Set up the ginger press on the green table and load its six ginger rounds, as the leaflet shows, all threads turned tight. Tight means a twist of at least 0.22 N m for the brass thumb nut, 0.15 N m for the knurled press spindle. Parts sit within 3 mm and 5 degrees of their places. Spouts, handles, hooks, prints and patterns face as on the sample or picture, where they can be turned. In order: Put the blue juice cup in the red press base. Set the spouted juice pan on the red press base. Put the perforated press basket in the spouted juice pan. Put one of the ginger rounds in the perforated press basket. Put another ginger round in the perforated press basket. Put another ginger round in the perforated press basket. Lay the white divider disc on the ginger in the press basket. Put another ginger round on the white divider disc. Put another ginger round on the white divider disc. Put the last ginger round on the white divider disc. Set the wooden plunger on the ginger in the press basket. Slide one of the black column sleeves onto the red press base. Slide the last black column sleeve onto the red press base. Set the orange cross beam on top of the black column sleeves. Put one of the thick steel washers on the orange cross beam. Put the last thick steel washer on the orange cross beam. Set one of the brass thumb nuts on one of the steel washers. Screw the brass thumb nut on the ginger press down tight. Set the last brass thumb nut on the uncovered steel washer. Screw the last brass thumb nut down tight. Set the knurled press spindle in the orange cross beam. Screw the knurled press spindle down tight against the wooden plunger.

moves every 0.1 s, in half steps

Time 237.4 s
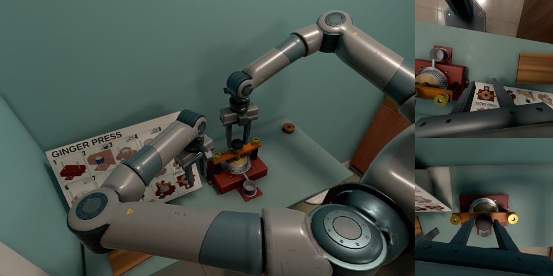C543 R523667418500600500593500536056e598572446 L484677384500600501426500433050e444607308

R504498499500368500500
R504498499500368500500e500522506
R504498499500368500500
R504500499500368500500
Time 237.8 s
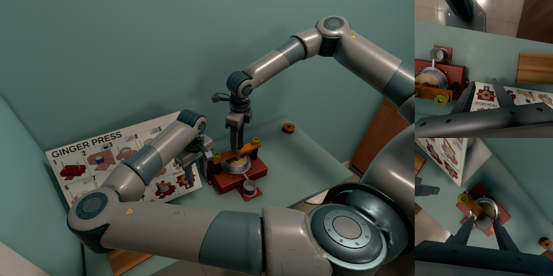C543 R523667417501600500536500593056e599576448 L484677384500600501426500433050e444607308

R504500499500368500500
R503498501498366501500
R504498500498366501500
R504498500500368500500e502520506
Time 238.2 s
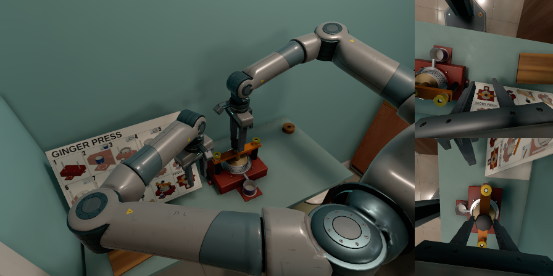C543 R523667418500600500455500590056e600580449 L484677384500600501426500433050e444607308

R504498499500368500500
R503498497500368500500
R501498497500368500500
R502498499500368500500e501518504
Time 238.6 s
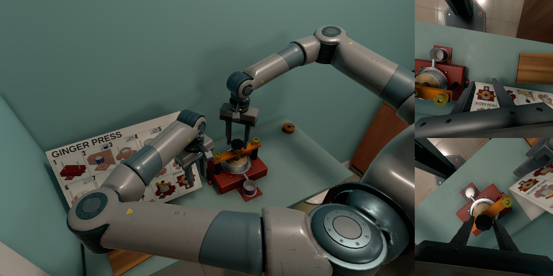C543 R523666417500600500404500528056e600583450 L484677384500600501426500433050e444607308

R504498500500366500500
R504500500500366500500
R504498499500368500500e498514501
R502498499500384500500
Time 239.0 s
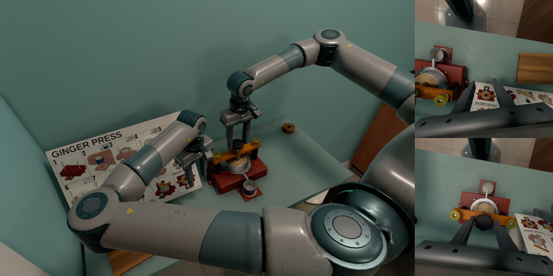C543 R523667417500600500414500448056e600586450 L484677384500600501426500433050e444607308

R504498499500460500500
R504498499500546500491
R504498499500606500500e497490497
R503498501500628500500
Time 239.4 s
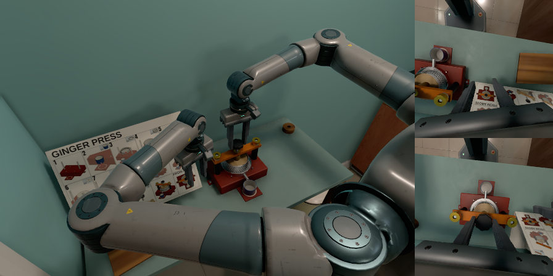C543 R523667417500600500404500472049e600586450 L484676384500600501426500433050e444607308

R502498499500632500497
R502498499500634500500
R504498499500634500500e496486495
R504498499500632500500
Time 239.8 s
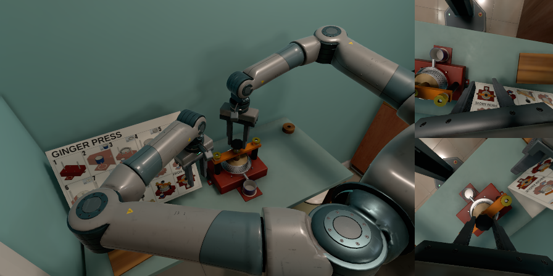C543 R523667417500600500415500552048e600583450 L484677384500600500426500433050e444607308

R504498499500632500500
R504498499500632500500
R504498499500632500500e495482493
R504498499500632500500
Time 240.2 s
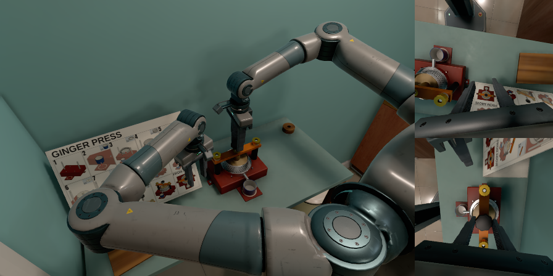C543 R523667417500600500480500598048e600580449 L484677384500600500426500433050e444607308

R504498499500632500500
R504498499500634500500
R504498499500634500500
R504498499500632500500
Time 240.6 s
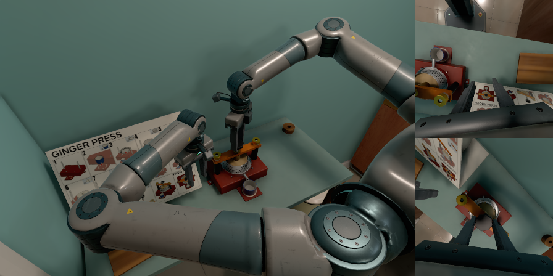C543 R523667418500600500559500580048e599576448 L484677384500600501426500433050e444608308

R504498499500632500500e492478490
R504498499500632500500
R504498499500632500500
R504498499500632500500
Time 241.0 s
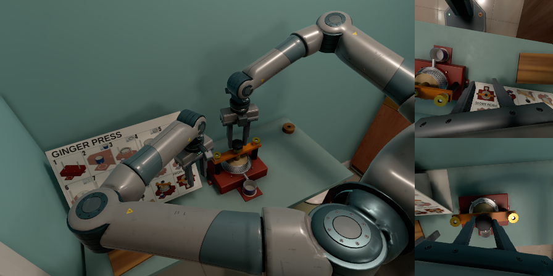C543 R523667418500600500599500511048e599572446 L484677384500600501426500433050e444607308

R504498499500634500500
R504498499500626500500e490474485
R504498499500586500500
R504498499500542500500
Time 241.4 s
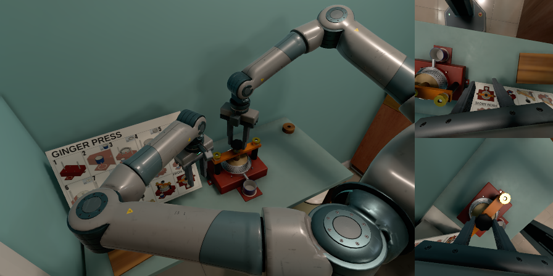C543 R523667418500600500585500447048e598567444 L484677384500600501426500433050e444607308

hold
R504496499500502500500
hold
R503496497500492500508
R503496497500454500500
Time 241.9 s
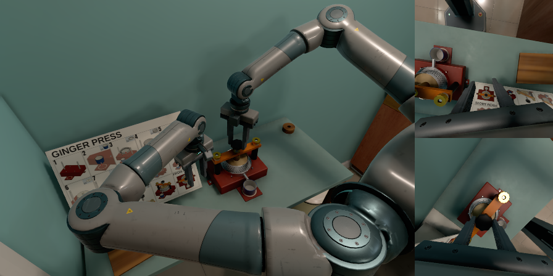C543 R523667417500600500584500446056e597567444 L484677384500600500426500433050e444607308

R504498499500410500500
R503500501500380500500
R503500501500370500500
R503500501500368500500
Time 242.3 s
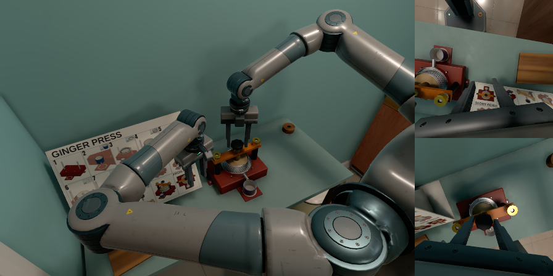C543 R523667417500600500600500507056e598571446 L484677384500600501426500433050e444607308

R504498500500368500500e501526508
R504498499500368500500
R504496499500368500500
R504498499500368500500
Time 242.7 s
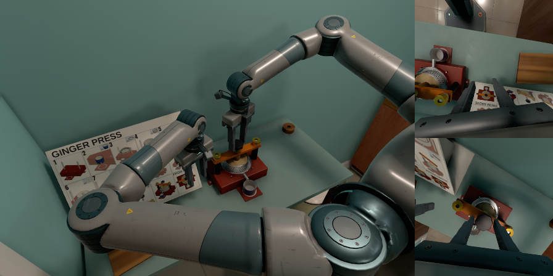C543 R523667417500600500563500578056e599576448 L484677384500600501426500433050e444607308

R504498499500368500500
R503498501500368500500e502520506
R504500499500368500500
R504498499500368500500
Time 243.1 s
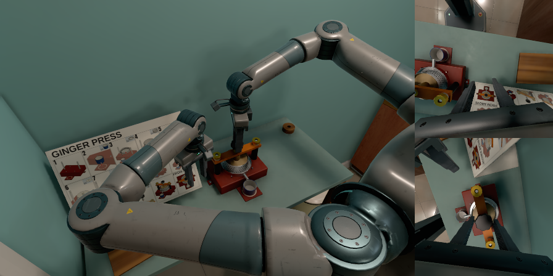C543 R523667417500600500485500599056e599579449 L484677384500600501426500433050e444608308

R504498499500366500500
R503498501498366501500
R504500499498368501500e502522506
R502498499500368500500
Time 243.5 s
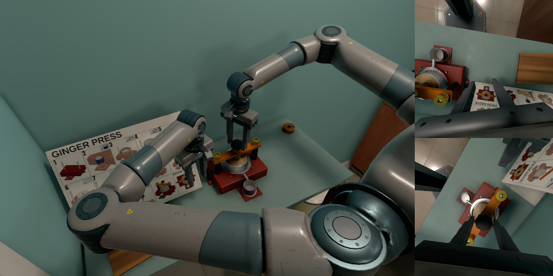C543 R523667417500600500417500556056e600583450 L484677384500600501426500433050e444607308

R504498499500368500500
R504498499500368500500
R504498499500368500500e498514501
R502498499500368500500
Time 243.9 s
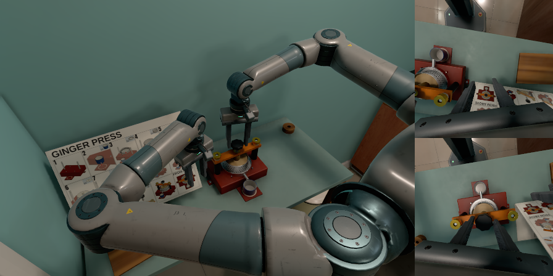C543 R523667417500600500403500477056e600586450 L484677384500600501426500433050e444607308

R502498499500382500500
R504498499500458500500
R504498500500546500491
R504500500500608500500e497490497
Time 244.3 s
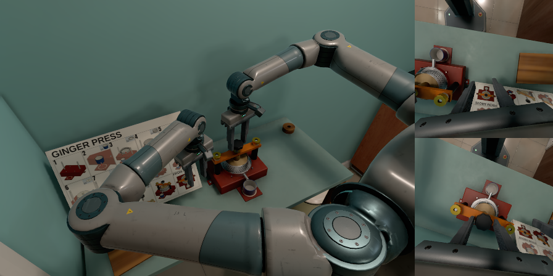C543 R523667417500600500416500445050e600587451 L484677384500600501426500433050e444608308

R504500500500630500500
R504500499500632500497
R504500499500632500500
R504500499500632500500
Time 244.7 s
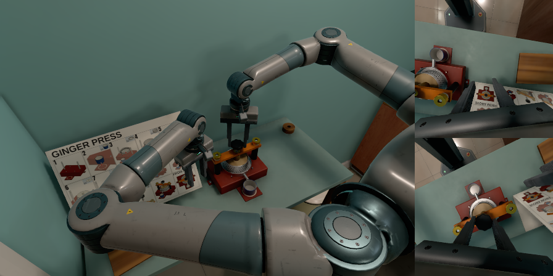C543 R523667417500600500403500523048e600584450 L484677384500600501426500433050e444607308

R504500499500634500496e493484494
R504500499500634500508
R504500499502632499500
R504500499500632500500
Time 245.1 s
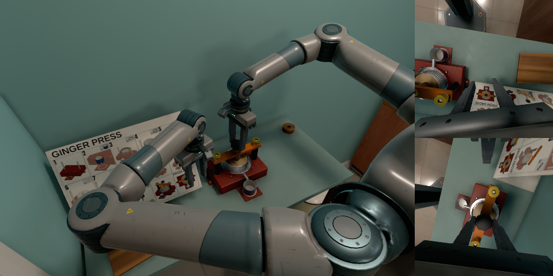C543 R523667417500600500452500588048e600581449 L484677384500600501426500433050e444607308

R504498499500632500500
R504498499500632500500
R504498499500632500500e493484492
R504498499500632500500
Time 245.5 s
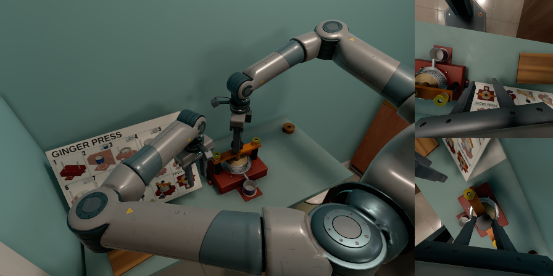C543 R523667417500600500531500595048e599578449 L484677384500600500426500433050e444607308

R504498499500634500500
R504498499500634500500e492480490
R504498499500628500500
R504498499500490500500
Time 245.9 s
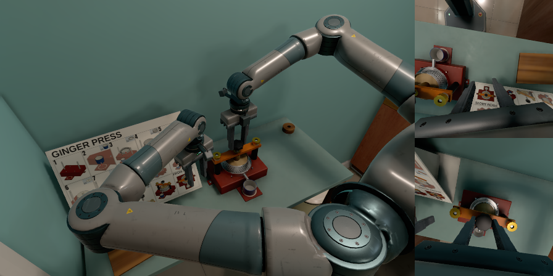C543 R523668417500600500591500542049e599574447 L484677384500600501426500433050e444607308

hold
hold
hold
hold
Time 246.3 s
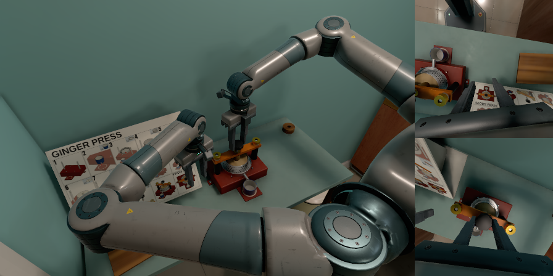C543 R523668417500600500579500562048e599576448 L484677384500600501426500433050e444607308

R503498501500512500506
R503498501500524500500
R503498501500534500500
R503498501500536500500
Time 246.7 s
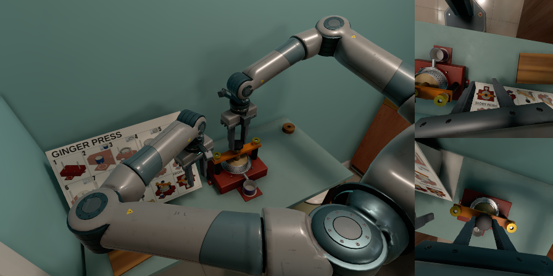C543 R523668417500600500585500553048e599575447 L484677383500600501426500433050e444607308

R503498501500536500500
R503498501500536500500
R503498501501538502500
R503498501501536502500
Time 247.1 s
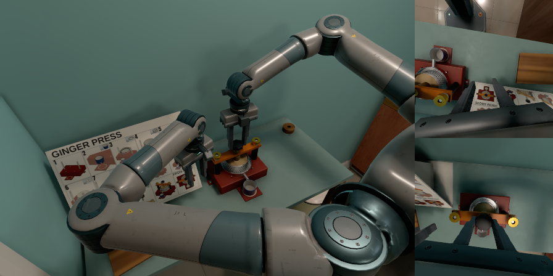C543 R523668417500600500594500534049e599574447 L484677384500600501426500433050e444607308

R504498499500526500500
R504498499
hold
hold
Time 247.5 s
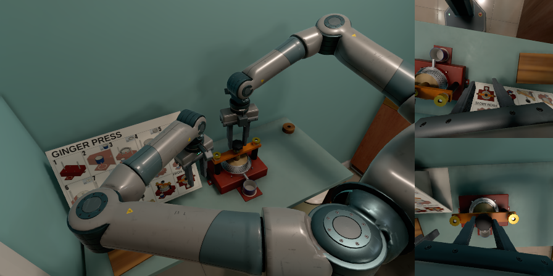C543 R523668418500600500597500524048e599574447 L484677384500600501426500433050e444607308

hold
hold
R504500499
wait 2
R504500499500502500510
R504500499502500499500
R502496499
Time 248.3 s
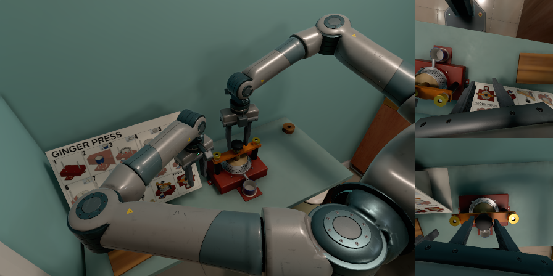C543 R523668417500600500597500524058e599574447 L484677384500600501426500433050e444607308

R503488501
R504472500
R504458500
R504446499
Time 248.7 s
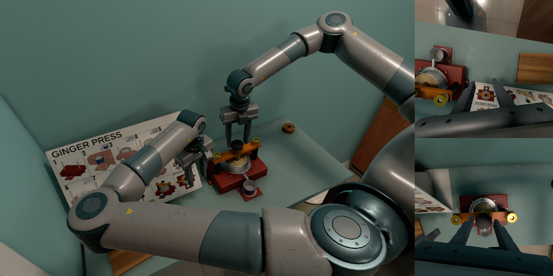C543 R523664418500600501597500524058e599572447 L484677384500600501426500433050e444607308

R504440499
R503432501
R501424504
R500426506
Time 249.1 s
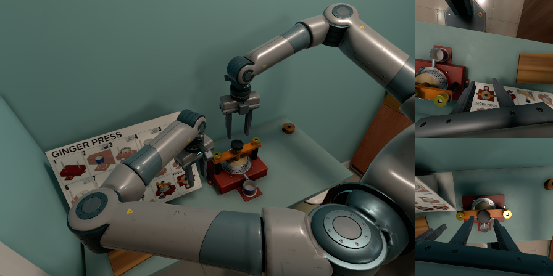C543 R523652418500600500597500524058e601565446 L484677384500600501426500433050e444607308

R499434509
R496454517
R494472522
R497490519
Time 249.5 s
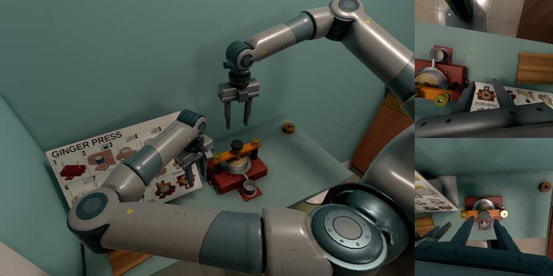C543 R522643421500600500597500524058e602562445 L484677384500600501426500433050e444607308

R500500511
R501502504
hold
hold
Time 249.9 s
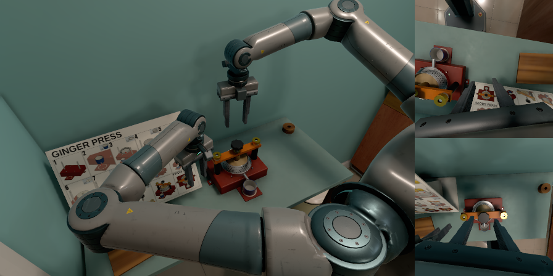C543 R521643422500600500597500524058e602562445 L484677384500600501426500433050e444607308

hold
hold
hold
hold
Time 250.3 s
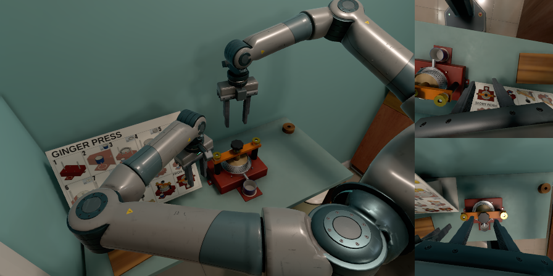C543 R521643422500600500597500524058e602562445 L484677384500600501426500433050e444607308

hold
hold
hold
hold
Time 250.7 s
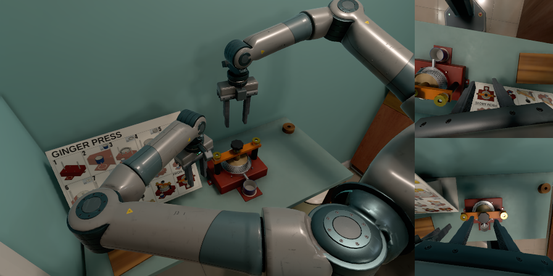C543 R521643422500600500597500524058e602562445 L484677384500600501426500433050e444607308

done
